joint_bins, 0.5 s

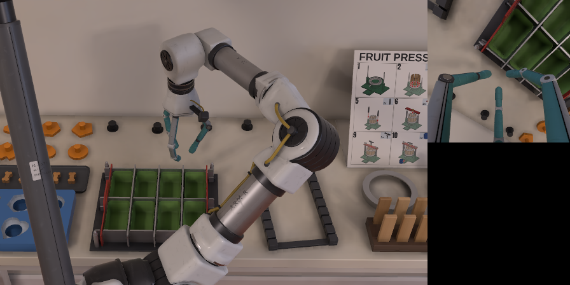R joints 26 134 7 103 -48 84 115, 529 -355 923, 5 -2 -100, 18 98 -1, 34, tips 0 -23 200, 20 12 199, -20 11 199. Torso joints 69. Base. Camera -563 -7 1980, 69 -27 -67, -34 -94 3

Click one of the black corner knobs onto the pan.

61 138 178 72 114 122 89 49 128 128 128 128 128 128 128 128 128 128 128 128 128
